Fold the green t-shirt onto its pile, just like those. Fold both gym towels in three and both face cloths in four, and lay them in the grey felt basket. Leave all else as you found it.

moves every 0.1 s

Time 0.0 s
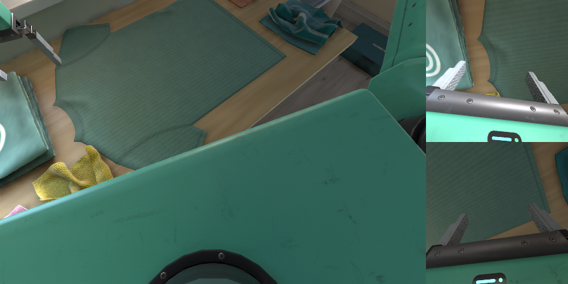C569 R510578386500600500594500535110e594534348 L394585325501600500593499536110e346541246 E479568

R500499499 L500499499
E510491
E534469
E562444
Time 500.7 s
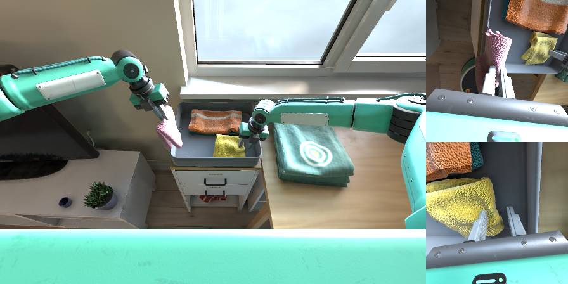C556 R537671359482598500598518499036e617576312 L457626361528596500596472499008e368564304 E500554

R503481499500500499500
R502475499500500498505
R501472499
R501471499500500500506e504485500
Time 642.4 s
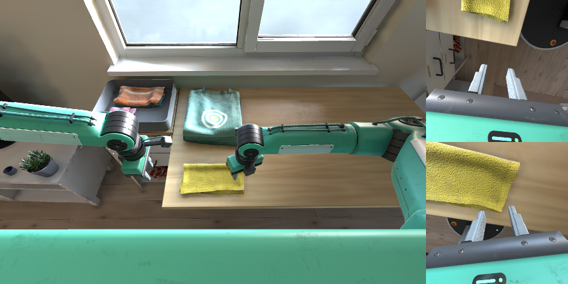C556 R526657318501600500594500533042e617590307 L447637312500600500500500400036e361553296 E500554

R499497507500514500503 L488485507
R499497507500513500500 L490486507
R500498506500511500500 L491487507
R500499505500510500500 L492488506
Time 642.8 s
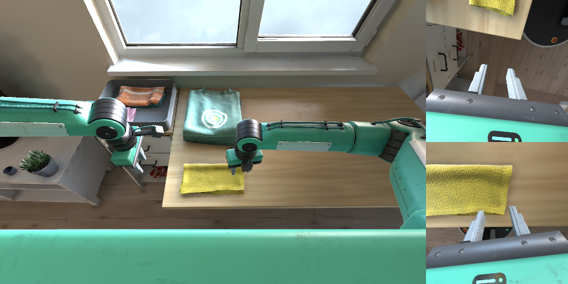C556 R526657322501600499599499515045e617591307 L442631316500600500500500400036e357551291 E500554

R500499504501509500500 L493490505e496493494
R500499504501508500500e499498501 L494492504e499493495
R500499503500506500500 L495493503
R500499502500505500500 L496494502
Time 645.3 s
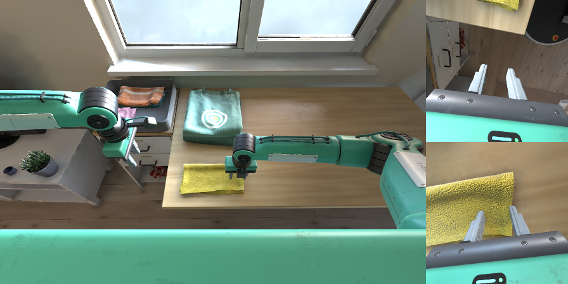C556 R526675324500600500600500500045e614600304 L439627319500600500500500400036e354548287 E500554

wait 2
R501502500
R501505500
R500507499
R500507499
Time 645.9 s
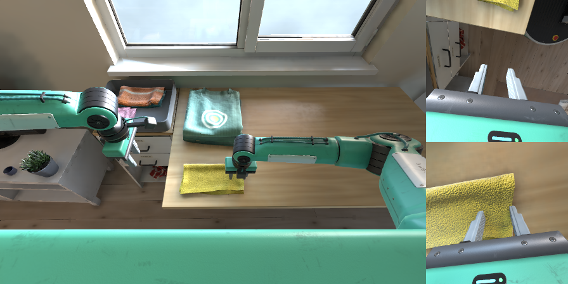C556 R526677324500600500600500500045e614601304 L439627319500600500500500400036e354548287 E500554

R500506499500500500497
R500505499
R501504499
R501503499
R501502499
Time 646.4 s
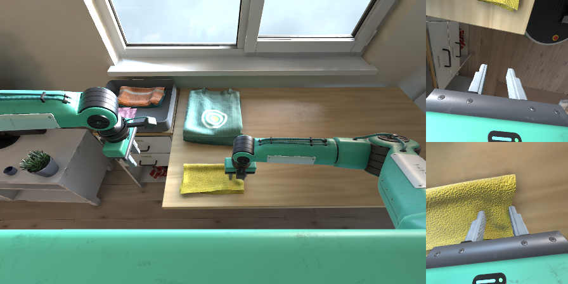C556 R526678325500600500600500500042e614602304 L439627319500600500500500400036e354548288 E500554

R501502499500500500492
R500502499
R499502499500500500493
R497502499
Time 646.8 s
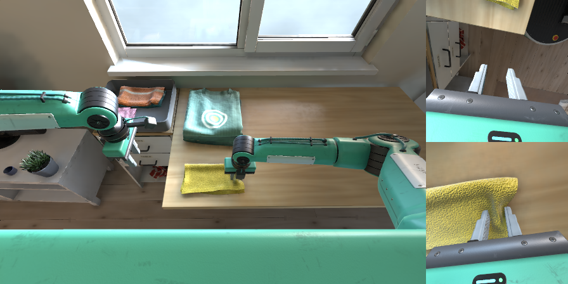C556 R525678324499600500600501500027e614602304 L439627319500600500500500400036e354548288 E500554

R497502499500500500492
R496502499
R497502498500501500492
R497502498
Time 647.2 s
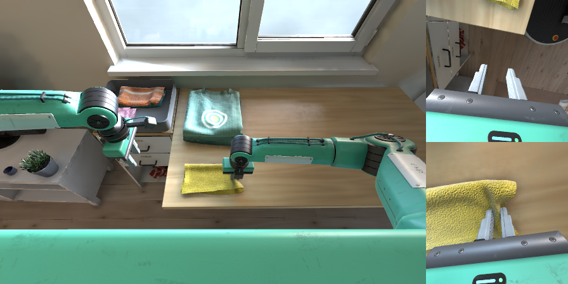C556 R523678324499600500600501499013e612602305 L439627319500600500500500400036e354548288 E500554

R496502499500500500493
R495502499500499500493
R495502499
R497502499500500500500
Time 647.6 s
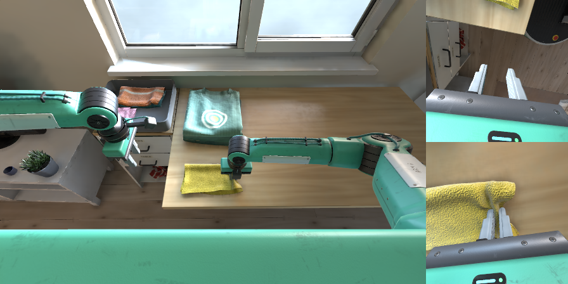C556 R522678324500600500600500500009e610603305 L439627319500600500500500400036e354548288 E500554

hold
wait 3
R499500499
R499499499
R499497499
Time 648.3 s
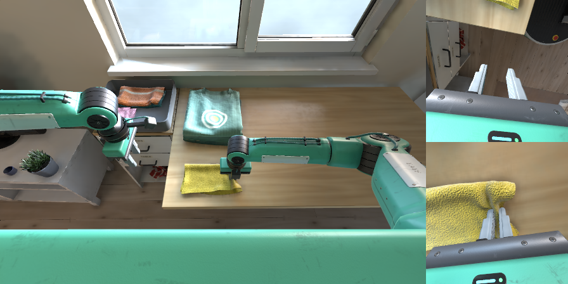C556 R521678324500600500600500500009e610603306 L439627319500600500500500400036e354548288 E500554

R499493499
R498490499
R498488499
R497486498
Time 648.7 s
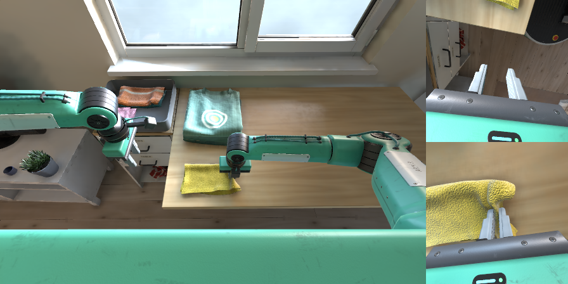C556 R520674324500600500600500500008e610602306 L439627319500600500500500400036e354548287 E500554

R495484498 L501499499
R493481499
R492479500
R490478499
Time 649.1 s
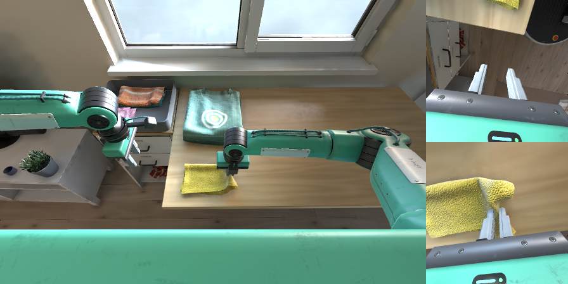C556 R517666324500600500600500500008e608599309 L439627319500600500500500400036e354548287 E500554

R488478498
R486477499e487490512
R485476499
R486476499
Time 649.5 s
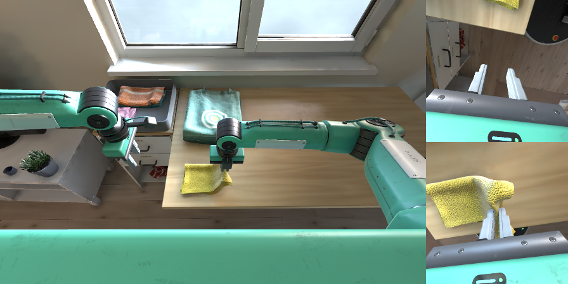C556 R511656324500600500600500500008e603596313 L439627319500600500500500400036e354548287 E500554

R487476499499499500500
R488475499
R488475499500500500500
R489475499
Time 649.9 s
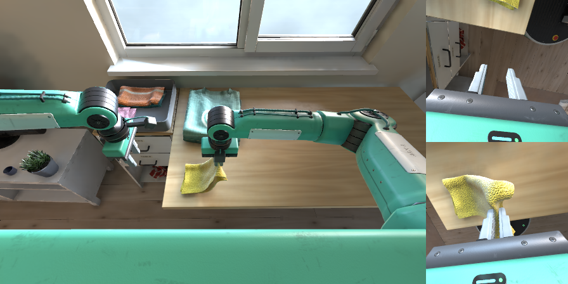C556 R505645324500600500600500500008e598592317 L439626319500600500500500400036e354548287 E500554

R489474499
R489475499
R489474500
R491474500e489485508
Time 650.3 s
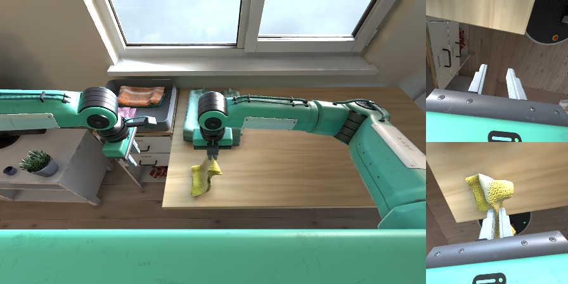C556 R500634324500600500600500500008e592587321 L439627319500600500500500400036e355548287 E500554

R492474501
R494475501
R495475502
R496473505e494480507
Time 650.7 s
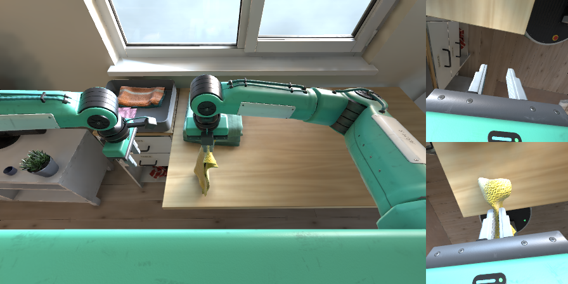C556 R497624325500600500600500500008e588581324 L439627319500600500500500400036e355548287 E500554

R497472507e496468508
R497472510e498471506
R497473513e497480504
R498477514
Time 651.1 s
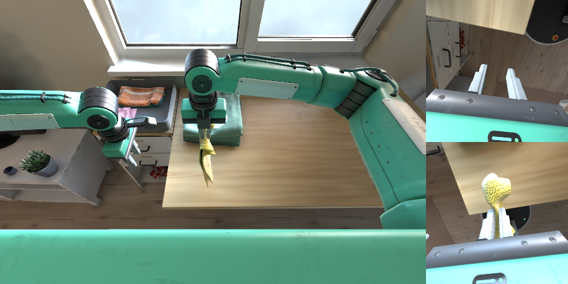C556 R495611330500600500600500500008e587569327 L439627319500600500500500400036e355548288 E500554

R499481515
R500485517
R501488518
R501490519
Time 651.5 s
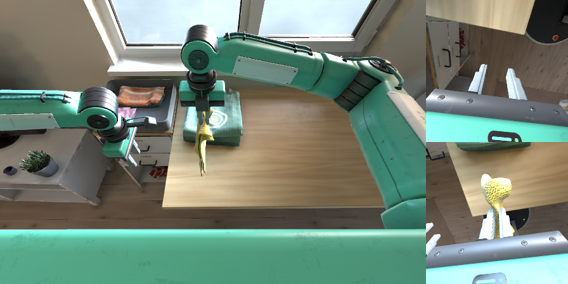C556 R494604338500600500600500500008e585565328 L439627319500600500500500400036e355548287 E500554

R501492519
R501494518
R501495517
R501496516
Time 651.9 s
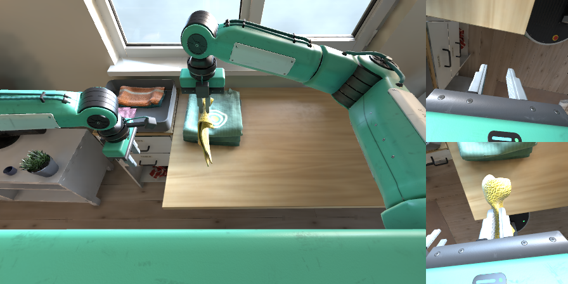C556 R494601347500600500600500500008e584563328 L439627319500600500500500400036e355548287 E500554

R501497514
R501498510
R501498507
R501499505
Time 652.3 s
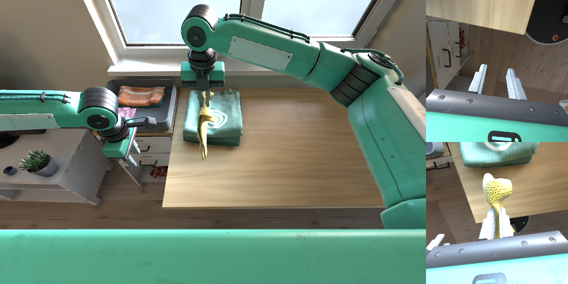C556 R494601352500600500600500500008e583563328 L439627319500600500500500400036e355548287 E500554

R501499503
hold
hold
hold
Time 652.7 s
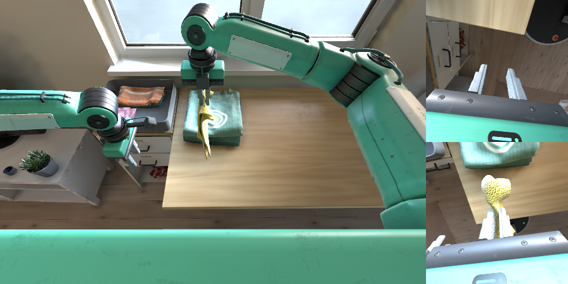C556 R494601353500600500600500500008e582563328 L439627319500600500500500400036e355548287 E500554

hold
hold
hold
hold
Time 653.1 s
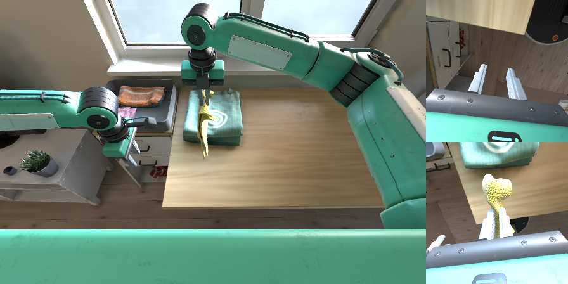C556 R494601353500600500600500500008e582563328 L439627319500600500500500400036e355548287 E500554

hold
hold
hold
hold
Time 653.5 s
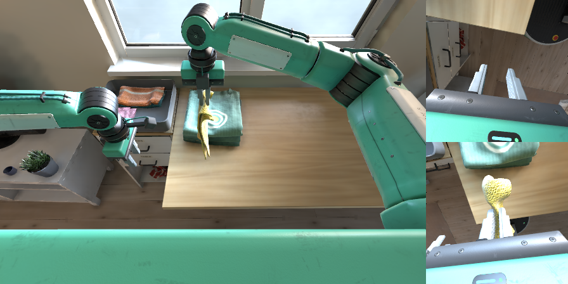C556 R494601353500600500600500500008e582563328 L439627319500600500500500400036e355548287 E500554

hold
hold
hold
hold
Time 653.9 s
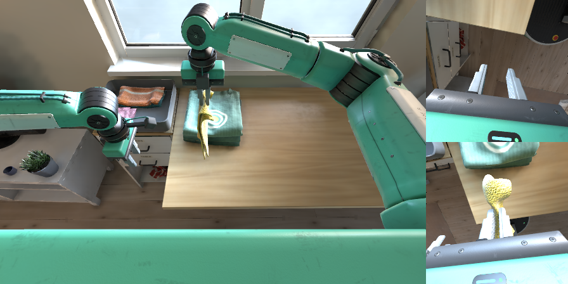C556 R494601353500600500600500500008e582563328 L439627319500600500500500400036e355548287 E500554

hold
hold
hold
hold
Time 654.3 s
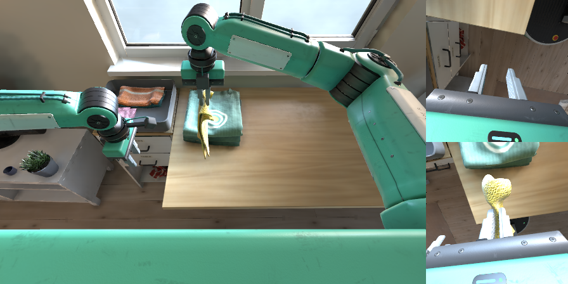C556 R494601353500600500600500500008e582563328 L439627319500600500500500400036e355548287 E500554

hold
hold
hold
hold
